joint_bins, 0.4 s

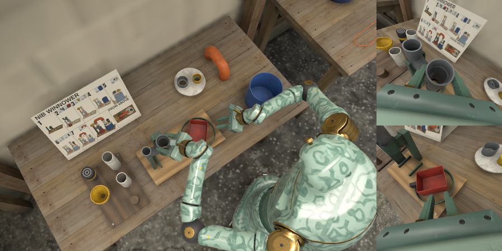R joints 45 45 -54 126 49 -79 -117, 513 -131 115, 63 33 -71, 44 -90 -2, 24. L joints 80 25 -70 100 52 -105 -75, 660 112 236, 81 9 -58, 12 -99 1, 59. Torso joints 254. Base. Camera 376 373 1495, 17 -29 -94, -85 -53 0

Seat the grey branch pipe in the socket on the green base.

128 128 128 128 128 128 128 57 125 128 125 127 122 133 128 101 128 128 128 128
